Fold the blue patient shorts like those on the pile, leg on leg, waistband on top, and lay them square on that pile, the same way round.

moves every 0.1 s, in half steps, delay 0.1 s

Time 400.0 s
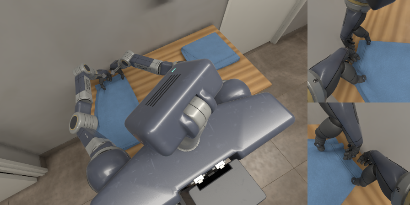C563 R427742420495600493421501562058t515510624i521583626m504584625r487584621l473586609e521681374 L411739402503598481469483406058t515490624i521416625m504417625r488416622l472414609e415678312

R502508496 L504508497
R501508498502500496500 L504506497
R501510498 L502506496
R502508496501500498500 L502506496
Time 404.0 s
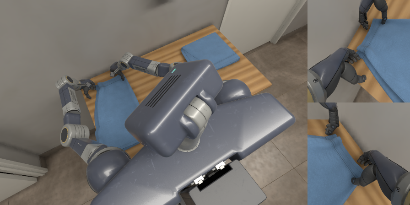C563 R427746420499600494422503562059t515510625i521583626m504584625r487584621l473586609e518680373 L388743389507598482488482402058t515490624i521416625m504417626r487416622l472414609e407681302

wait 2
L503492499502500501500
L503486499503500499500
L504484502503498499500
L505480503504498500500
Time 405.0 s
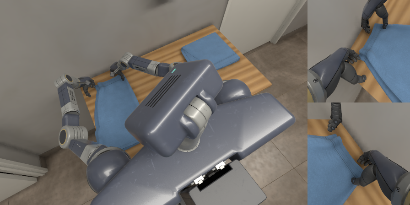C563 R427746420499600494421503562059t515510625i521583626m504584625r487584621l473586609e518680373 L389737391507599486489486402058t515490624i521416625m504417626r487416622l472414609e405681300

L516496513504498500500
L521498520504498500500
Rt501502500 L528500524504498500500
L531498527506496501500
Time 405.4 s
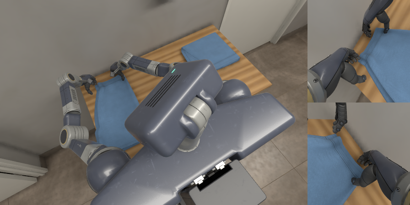C563 R427746420499600494421503562059t515510624i521583626m504584625r487584621l473586609e518680373 L392737395507599489491490401058t515490624i521416625m504417626r487416622l472414609e407681301

R504502497500500500500t501502501 L533498528e511494517
L529498526504498502500e510490519
L525498522504496500500
L520498517504496500500
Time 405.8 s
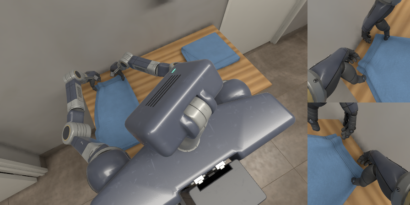C563 R427746420499600494421503562059t515510624i521583626m504584625r487584621l473586609e518680373 L398737402507599492493493400058t515490624i521416625m504417626r487416622l472414609e409681304

L515502510504498500500
L510504507
Rt500502500 L507512504502500501500
L507516504
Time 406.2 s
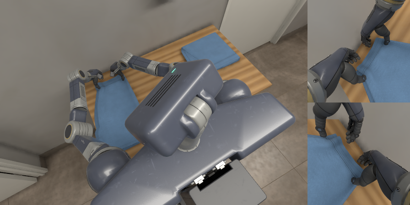C563 R427746420499600494421503562058t515510624i521583626m504584625r487584621l473586609e518680373 L401738404507600495494495400058t515490624i521416625m504417626r487416622l472414609e410682305

L504518502
L504518500502500501500
R504502497500500500500 L505518498
L503516499
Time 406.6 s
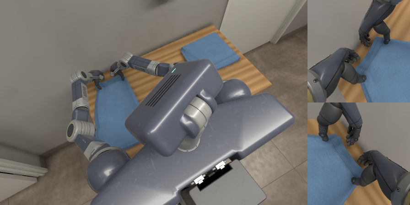C563 R427746420499600494421503562058t515510624i521583626m504584625r487584621l473586609e518680373 L402742405507600496494496400058t515490624i521416625m504417626r487416622l472414609e412683306

hold
hold
hold
Rt500501500
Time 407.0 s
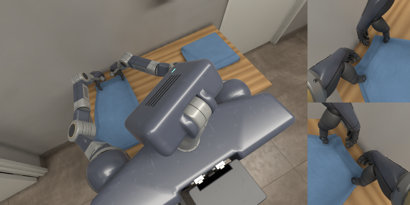C563 R427746420500600494421504562058t515511624i521583626m504584625r487584621l473586609e518680372 L402744405506600496494496400058t515490624i521416625m504417626r487416622l472414609e412684306

hold
L501502498
L501506498
L504508497
L504508497
L503506499
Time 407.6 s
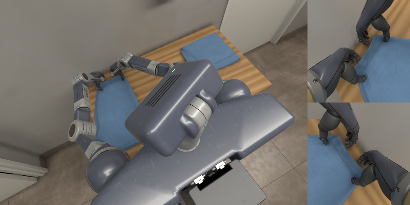C563 R427746420500600494421504562058t515510624i521583626m504584625r487584621l473586609e518680373 L402745405506600496494496400058t515490624i521416625m504417626r487416622l472414609e413684306

L503504499
L504502497
L502502496
Lm501499500
Rt499500501
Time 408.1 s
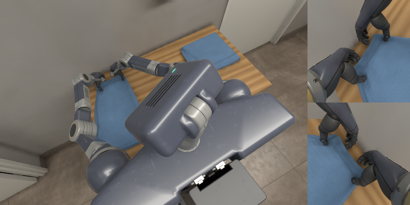C563 R427746420500600494421504562058t515510624i521583626m504584625r487584621l473586609e518680372 L402746405506600496494497400059t515490624i521416625m504417625r487416622l472414609e413684306

Rt500505500i500496500m500496500r500496500l500495500 Lt500495501i500504500m500504500r500504500l500505500
R505502496i500495500m500495500r500495500 L503502495t500494500i500505500m500505500r500505500
R508504493t500504500m500495500r500495500l500495500 L503502490r500505500l500505500
R508504493t500504500i500495500m500495500r500495500l500495500 L503502490i500505500m500505500r500505500l500505500
R508502493t500504500i500495500m500495500r500495500l500495500 L501502489t500496500i500505500m500505500r500506500l500505500
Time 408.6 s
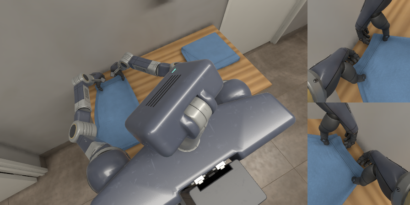C563 R428746419499600494421504562049t515514625i521578626m504578625r487578621l473580609e519681373 L402746404506600496494496400050t515486624i521421626m504422625r487422622l472420609e412685305

R508504493t500504500i500495500m500495500r500495500l500495500 L501502489t500496500i500505500m500505500r500506500l500505500
R510504494t500504500i500494500m500495500r500495500l500495500 L501502489t500496500i500506500m500505500r500506500l500505500
R511504492t500504500i500494500m500495500r500495500l500495500 L501502489t500496500i500506500m500505500r500506500l500505500
R509504491t500504500i500494500m500495500r500495500l500495500 L501502489t500496501i500506500m500505500r500506500l500505500
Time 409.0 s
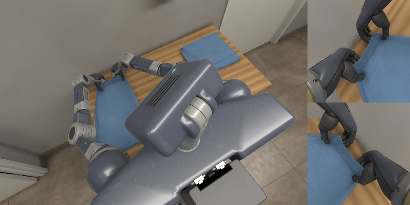C563 R429746418499600494421503562037t515520624i521571626m504572625r488572621l473573609e521682374 L402746403506600496494496400039t514481624i521426626m504428625r487430622l472427609e412686304

R509504491t500504500i500494500m500495500r500495500l500495500 L499502488i500507500m500505500r500506500l500505500
R511504492t500504500i500494500m500495500r500495500l500495500 L499502488t501496501i500507500m500506500r500506500l501505500
R510504494t500504500i500494500m500495500r500495500l500495500e504498505 L502504488t500495500i500507500m500506500r500506500l501505500
R508504493t500503500i500493499m500495500r500495500l500495500 L502504488498500499500t500494499i500508499m500506499r500506500l500505500
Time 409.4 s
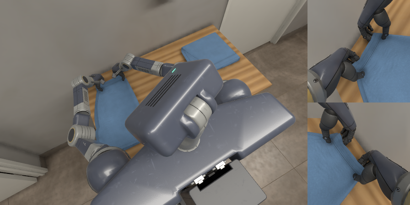C563 R430746417499600494421503562026t515525624i521565626m504566625r488566622l473567609e523682374 L402746401506600496494497400027t515476625i521433626m504434626r487437622l473433609e411687302

R511504492t500503500i500493499m500495500r500495500l500495500 L500504487t500494499i500508499m500506499r500506500l500505500
R511506492499500497500t500504500i500493500m500495500r500495500l500495500 L499504488t501495500i500508500m500506500r500506499l500505500
R510506494t500504500m500495500r500494500l500495500 L499504488m500505500r500506499l500505500
R510504494i500494500m500495500r500494500l500495500 L499504488t500496500i500504499m500505500r500506500l500505500
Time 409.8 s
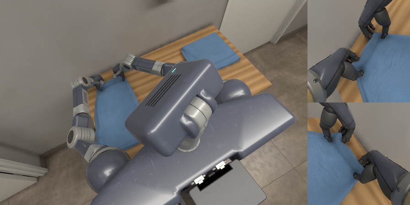C563 R431745416500600493421504562017t515528624i521560626m504560626r487562622l473561609e525682375 L402746400507600496494496400017t515470624i522438627m504440626r487444621l472439609e410687300

Rt500505500i500492499m500494500r500494499l500495500 Lt500495500m500506499r500505500l500505500
R508506497i500492499m500494500r500493499l500495500 Lt499494500m500506499r500505500l500505500
Rt499506500i500492499m500493499r500493499l500495500 L499506493i499503499m500506499r500505500l500505500
Rt499507500i500493499m500492499l500495500 Lt499493499m500506499l500505500
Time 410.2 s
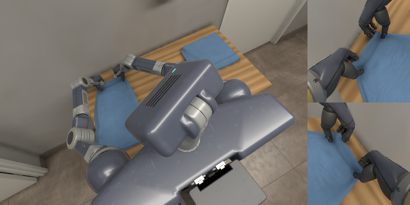C563 R431745415500600494421504562011t516529625i521553626m504556627r487555622l472555609e525682375 L402746399507600496494496400011t515467625i522438626m504445626r487450622l472445609e410688300

Rt499504499i500496498m500497498r500493500l500494500 Lt500492499m500506499l501506500
Rt500514496i499493497m500494497r500493500 Lt500497499m500506499
Rt501523493i499489496m501491496 Lm500506499
Rt502528490i498486495m501490496 Lt500488497i500507498m501504498r500498500l500498500
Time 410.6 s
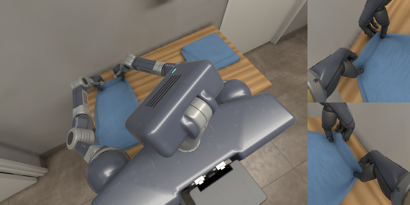C563 R431745415500600493421504561003t516533624i521550625m504554626r487550623l472549609e525682375 L402746399507600496494496400009t516466625i521438626m503448626r487453622l473451609e410688300

Rt502525491 L498506495t501480494i500512497m501505497
Lt502473490i499515495m501506496
Ri502486494m500492496 Lm500508496
hold
Lm501509496l500501500
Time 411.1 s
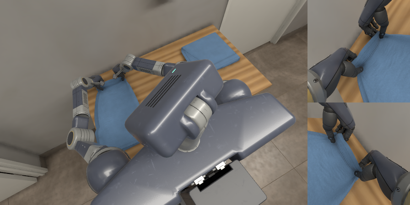C563 R431745415500600493421504561002t513535624i517550625m503552626r487549623l472549609e525682375 L402746399507600496494496400001t517460624i521441626m504447626r487451622l472449610e410688300

Rr501498499
hold
R507504499 L500502496
R507502499 L500500496
R505498498 L500496496
R505492498 L503490495
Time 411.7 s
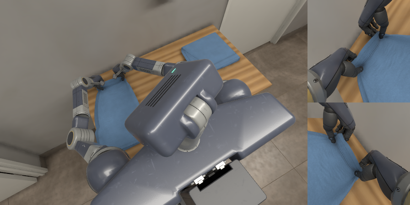C563 R431745415500600493421504562001t513535624i517550625m503552626r487549623l472549609e525682375 L402745399507600496494496400001t517460624i521441626m504447626r487451622l472449610e410688299

R506486497502500501500 L504484493t501479491
R505482494 L504482493
R505478491 L505478494502500501500
R505474491 L505474494
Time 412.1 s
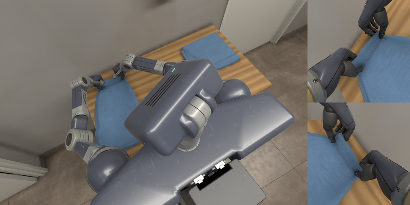C563 R432742414500600494421504562001t513535624i517550625m503551625r487548622l472549609e527682376 L403742398507600496494496400001t517459624i521441626m504447626r487451622l472449610e408688298

R505472491501500503500t504524491 L506472492
R506472489 L506470492503500499500e488490492
R506470488501500503500 L507468490
R506466488 L506466488503500499500
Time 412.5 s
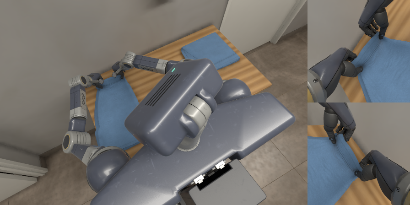C563 R432736412498600495421502562001t513535624i517550625m503551625r487548622l472549609e531681378 L404736397507600498495498400001t517459624i521441626m504447626r487451622l472449610e406687295

R507466486502500501500 L507466486
R507468486 L507470486502500501500
R508472488502500501500e510490507 L506472488
R507476490e510490507 L506476488503500499500
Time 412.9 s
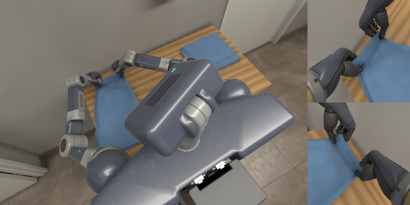C563 R434729410497600496421500562001t513535624i517550625m503551625r487548622l472549609e533680379 L405729394507600499494499400001t517459624i521441626m504447626r487451622l472449610e404687292

R505486494
L502496496500500500500
hold
hold
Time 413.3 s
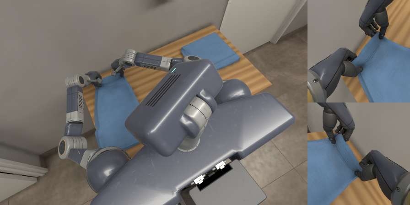C563 R434727409497600496421500562001t513535624i517550625m503551625r487548622l472549609e534679380 L405728394507600500494500400001t517459624i521441626m504447626r487451622l472449610e404687291

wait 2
L503496499
hold
L502498501
hold
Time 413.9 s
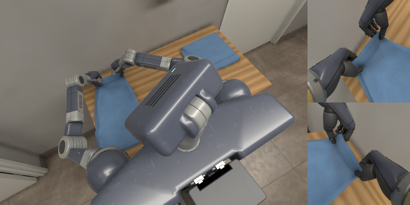C563 R434727409497600496421500562001t513535624i517550625m503551625r487548622l472549609e534679380 L405728394507600500494500400001t517459624i521441626m504447626r487451622l472449610e404687291

hold
hold
hold
R505488494504500502500 L505488491502500501500
R508476488504500505500 L507478486505500503500
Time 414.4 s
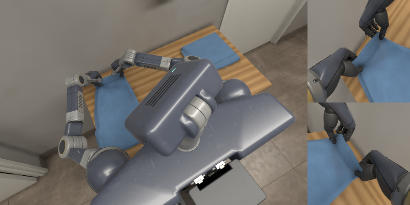C563 R434727409497600497421499562001t513535624i517550625m503551625r487548622l472549609e535679380 L405727393507600500494501400001t517459624i521441626m504447626r487451622l472449610e403687290

R509470482507500504500 L509470482507500504500
R511466479507500504500 L513466480507500504500
R513464475509500505500 L514464478509500505500
R516462474509500505500 L514464473509500505500
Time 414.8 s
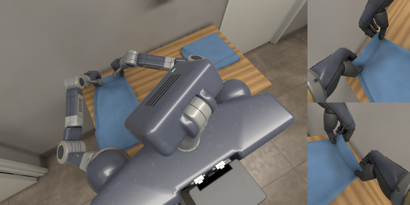C563 R436719405493600503421493561001t513535624i517551625m503551625r487548622l472549609e539679381 L407720390504600507494507400000t517459624i521441626m504447626r487451622l472449610e402689285

R516462470509500505500e520494506 L516462470509500505500e492504469
R517462468511500506500 L517462468511500506500e492504467
R517462466511500506500 L517464468511500506500
R518466464511500506500 L519466467511500506500
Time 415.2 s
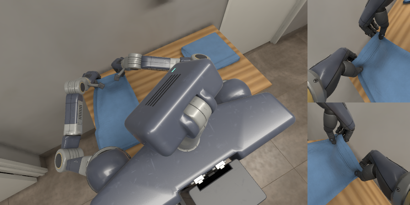C563 R439711399489599510422485561001t513535624i517551625m503551625r487548622l472549609e544679382 L410712384500599514494514401000t517459624i521441626m504447626r487451622l472449610e401690277

R517470466511500506500 L519470467511500506500
R518474469510500503500 L517472468509500505500r500501500
R517478473508500502500 L514476473507500504500
R512482477505500503500 L511482479505500503500
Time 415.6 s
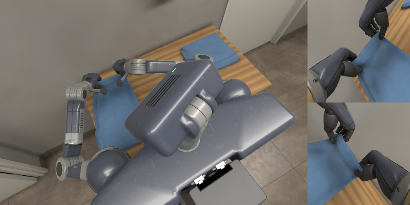C563 R443706392486597518423478559001t513535624i517551625m503551625r487548622l472549609e546680382 L413706377496598522493521403000t517459624i521441626m504447627r487451622l472449610e402693271

R507490486504500502500 L509490487
hold
hold
hold
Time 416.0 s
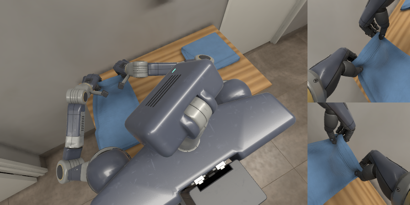C563 R443705391485597519423476559001t513535624i517551625m503551625r487548622l472549609e547680381 L414705376495597522493522403000t517459624i521441626m504447627r487452622l472449610e402694270

L501498498
hold
L501498498502500501500 B497500500
B488501500
B474501500
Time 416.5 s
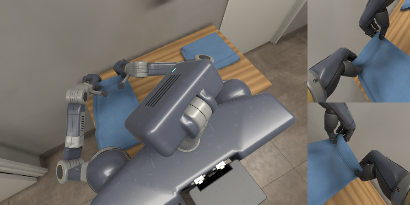C563 R443705391485597519423477559001t513535624i517551625m503551625r487548622l472549609e548680380 L414706376495597523493522403000t517459624i521441626m504447627r487452622l472449610e403694268

B461502500
B451503501
B444503501
B440503501
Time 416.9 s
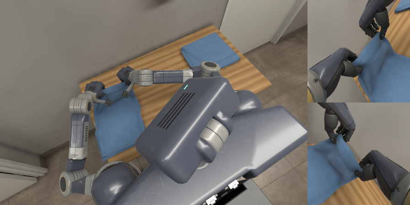C563 R452704374485597519423476559001t513535624i517551625m503551625r487548622l472549609e557680362 L423705359495597523493523403000t517459624i521441626m504447627r487452622l472449610e412694249

B439503500
L501500503 B441503500
B447503501
B455503501
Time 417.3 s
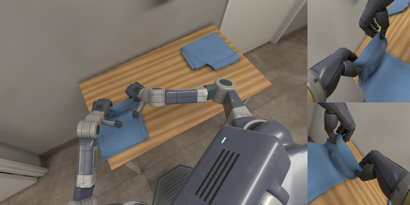C563 R464704350485597519423476559001t513535624i517551625m503551625r487548622l472549609e568680339 L435705335495597523493523403000t517459624i521441626m504447627r487452622l472449610e424694226

B466502500
B479501500
B492501500
hold
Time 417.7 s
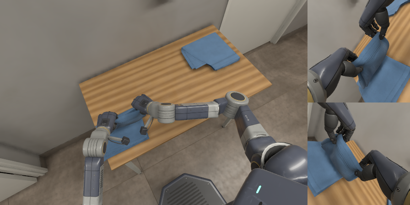C563 R470704338485597519422476558001t513535624i517551625m503551625r487548622l472549609e573680329 L441705323495597523494523403000t517459624i521441626m504447627r487452622l472449610e429694217

hold
hold
hold
hold
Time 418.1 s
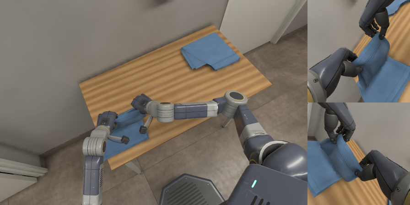C563 R469705339485597519422477559001t513535624i517551625m503551625r487548622l472549609e573680330 L440705324495597523493523403000t517459624i521441626m504447627r487452622l472449610e429694217

hold
hold
hold
hold
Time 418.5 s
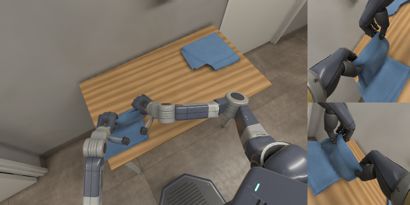C563 R469705339485597519422477559001t513535624i517551625m503551625r487548622l472549609e573680330 L440705324495597523494523403000t517459624i521441626m504447627r487452622l472449610e429694217

hold
hold
hold
hold
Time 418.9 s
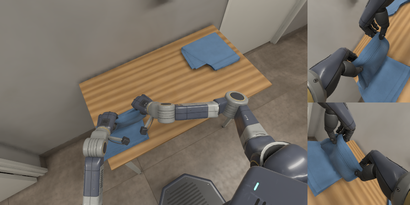C563 R469704339485597519422477559001t513535624i517551625m503551625r487548622l472549609e573680330 L440705324495597523493523403000t517459624i521441626m504447627r487452622l472449610e429694217

Le508508506
Le524526515
Le535536520
Le540538523
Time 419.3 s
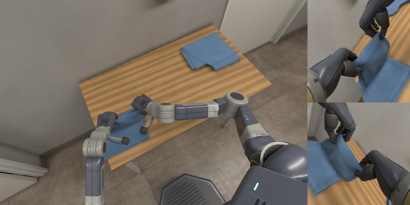C563 R469705339485597519422477559001t513535624i517551625m503551625r487548622l472549609e573680330 L440705324495597523494523403000t517459624i521441626m504447627r487452622l472449610e433699219

Le542534524
Le542530524
R504500497 L502500496e538526518
R505506491504500502500 L505506491504500502500e529524501
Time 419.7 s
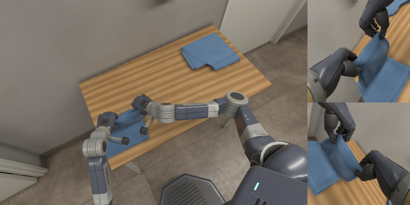C563 R469705339485597519422477559001t513535624i517551625m503551625r487548622l472549609e573680330 L440705324495597523493523403000t517459624i521441626m504447627r487452622l472449610e442706224

R508510484507500504500 L508508484507500504500
R510512480509500505500 L508510480509500505500
R511512479509500505500 L511512479509500505500
R512516477509500505500 L511516479509500505500
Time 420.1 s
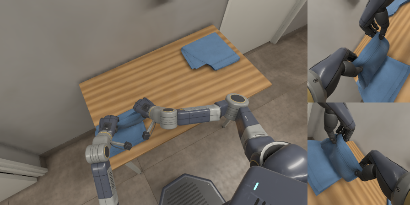C563 R471707335482595525423471557000t513535624i517551625m503551625r487548622l472549609e575684328 L442708320492595529493528404000t517459624i521441626m504446627r487452622l472449610e448712219

R512518477511502506500 L510518476509500505500
R512520477511502506500 L510520476511500506500
R513522475511500506500 L511522474512500506500
R511524474512500506500e515522485 L512522472512500506500
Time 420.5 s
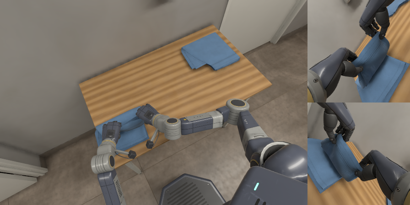C563 R473712331478592532425463555000t513536624i517551625m503551625r487548622l472549609e578690324 L444713316489592537491536407000t517459624i521441626m504446627r487452622l472449610e460718211

R512526472514500507500 L512524472512502508500
R512528472514500507500 L511528474512502508500
R511530474514502507500 L511530474514500507500
R512532472514502507500 L512530472516500508500
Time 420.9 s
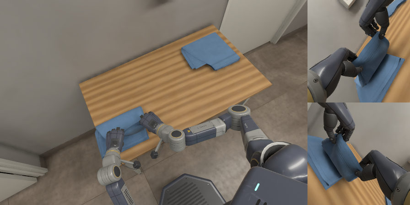C563 R475718325473587542428453551000t513536624i517551625m503551625r487548622l472549609e581696319 L446718310484587546489544411000t517459624i521441626m504446627r487452622l472449610e481723206

R512532472516500508500 L510530472516502508500
R511532474516500508500e512522477 L509532473513502509500
R509534478516502508500e508518480 L509534478513500509500
R508532480514502507500 L507534479513500509500
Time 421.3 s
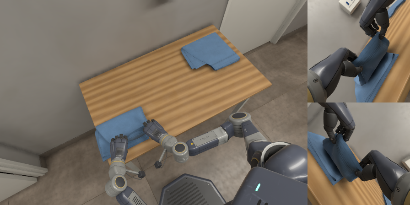C563 R477725321468579552431443545000t513536624i517551626m503551625r487548622l472549609e584702314 L448725306479580555485553417000t517459624i521441626m504446627r487452622l472449610e505721206

R508530480514500507500 L506530480513502509500
R507528483512500506500 L507528483512502508500
R506526485511502506500 L506526485510502507500
R505526487509502505500 L505524487511502506500
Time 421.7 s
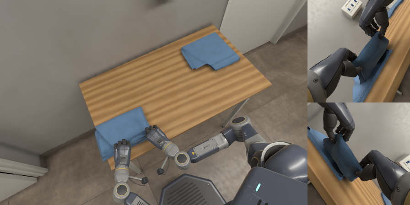C563 R478731317465572559435436540000t513536624i517551626m503551625r487548622l472549609e585705310 L449731302475574563481560422000t517459624i521441626m504446627r487452622l472449610e516718207

R505524487509500505500 L504522488509500505500
R504522488508500506500 L506522489507500504500
R505520491506500505500 L505518491508502506500
R505518491507500504500 L502516492508502506500
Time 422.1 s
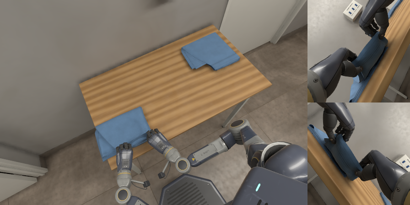C563 R479736315462567563438431536000t513536624i517551626m503551625r487548622l472549609e585707308 L450736301472568568478564426000t517459624i521441626m504446627r487452622l472449610e519716207

R504514493507502504500 L501516494507500504500
R502512492505502503500 L501514494505500503500
R503510495505500503500 L500510496504500502500
L501504498
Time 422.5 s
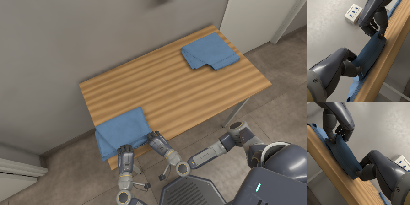C563 R479739314461563567440428533000t513536624i517551626m503551625r487548622l472549609e584708307 L450739300471565571476567429000t517458624i521441626m504446627r487452622l472449610e520715207

hold
R500500500
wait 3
R500500500 L499500497
hold
R500500500
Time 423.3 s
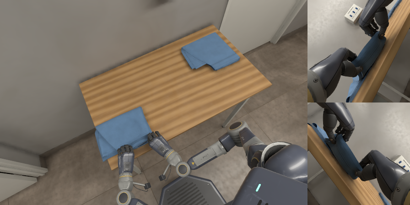C563 R479739314461563567440427533000t513536624i517551626m503551625r487548622l472549609e584708307 L450739300471565571476567429000t517458624i521441626m504446627r487452622l472449610e520715207

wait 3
R501500498 L500500500502500501500
R501502498502500501500 L501502498504500502500
R502504496504500502500 L502504496504500502500e504498509
R504506493505500503500 L503508495505500503500
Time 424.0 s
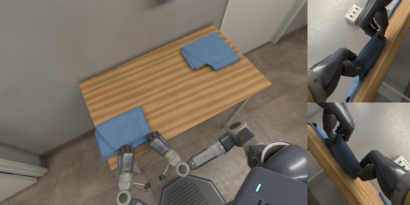C563 R479740314460562567440427532000t513536624i517551626m503551625r487548622l472549609e583708307 L450740300471563572476568430000t517458624i521441626m504446627r487452622l472449610e521715208

R504508493507500504500 L502510496507500504500
R503508495507500504500 L502508496507500504500
R502506496505500503500 L500506496
L502504496502500501500
